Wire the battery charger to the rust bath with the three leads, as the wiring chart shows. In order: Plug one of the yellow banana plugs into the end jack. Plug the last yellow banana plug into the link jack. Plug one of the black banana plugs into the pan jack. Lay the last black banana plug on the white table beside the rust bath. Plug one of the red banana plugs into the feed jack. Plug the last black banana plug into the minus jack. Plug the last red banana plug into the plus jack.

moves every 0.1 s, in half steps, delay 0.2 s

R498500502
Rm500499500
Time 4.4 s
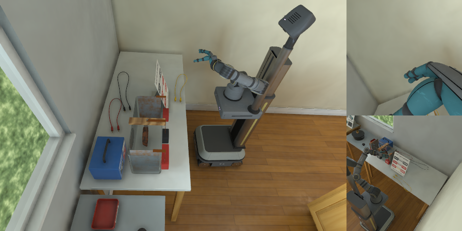C550 R547663495411525538537490592081t513490603i518589604m503590605e644696474

Ri498500500m500484499
Ri496500500m500463488
Ri496500500m501453468
Ri497500500m502465463
Rm501485473
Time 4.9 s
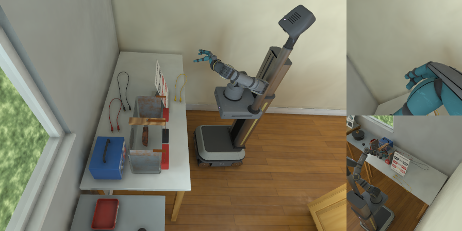C550 R547663495411525538537490592064t513490603i514589604m504545584e644696474

hold
Rm500499494
hold
R498500500t500506501i500495501
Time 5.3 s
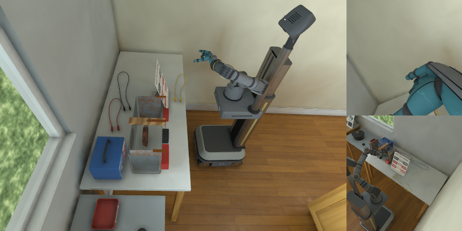C550 R547663495411525538537490592061t513489603i513589604m505537565e644696474

R499500494t500511501i500489501
R497500492t500512501i500488501
Rt500512500i500487500
Rt500512500i500487500
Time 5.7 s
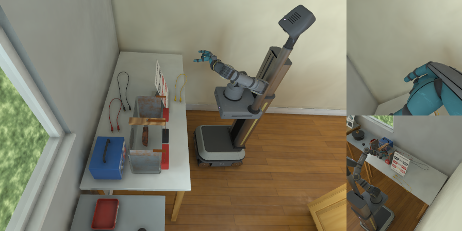C550 R547663494411525538537490592045t513499605i513578605m505536563e644697474

Rt500512500i500488500
Rt500512500i500489500
Rt500509500i500495500
Rt500501500i500496500
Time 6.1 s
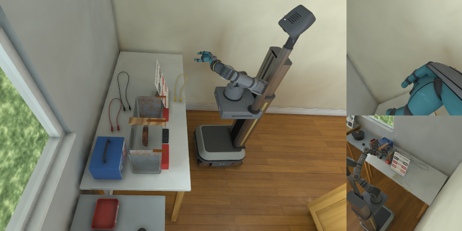C550 R547663494411525538537490592022t513515605i513562605m505536563e644697474

Rt500502500
R498498504t500504499i500494499m500500499
Rt501515496i501484496m500500498
R497498506t500504499i500497499m500501500
Rt499497501i499505501m500500501
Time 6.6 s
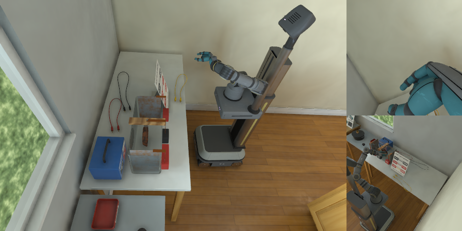C550 R547663494411525538537490592011t513522604i513554604m505536562e644696474

Rt499493502i499509502
hold
R498500502
B500501500
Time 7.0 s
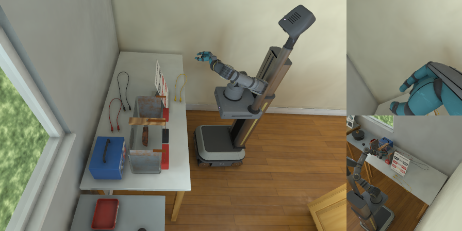C550 R547663494411525538537490592016t512519604i513559605m505536563e644696474

B501508500
B503521500
B505536500
B507548500
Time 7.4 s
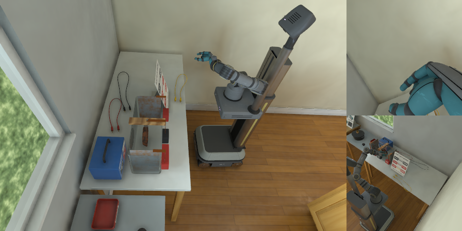C550 R547663492411525538537491592016t512519605i513559605m505536563e643696470

B508557499
B509564499
B509566499
B509565500
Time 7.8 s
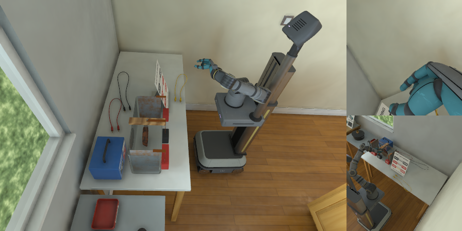C550 R545663469411525538537491592016t512519605i513559605m505536563e641696449

B508559500
B507551499
B505539499
B503526500
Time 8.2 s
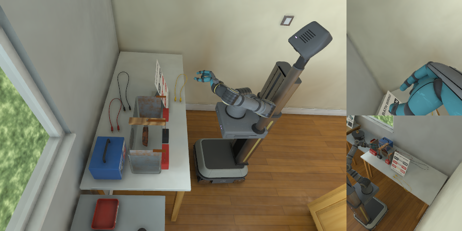C550 R542663443411525539537490592016t512519605i513559605m505536563e639696425

hold
hold
hold
hold
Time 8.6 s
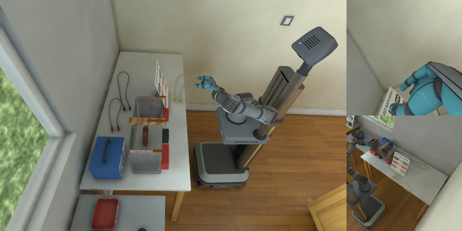C550 R542663439411525539537490592016t512519605i513559605m505536563e639696418

hold
hold
hold
hold
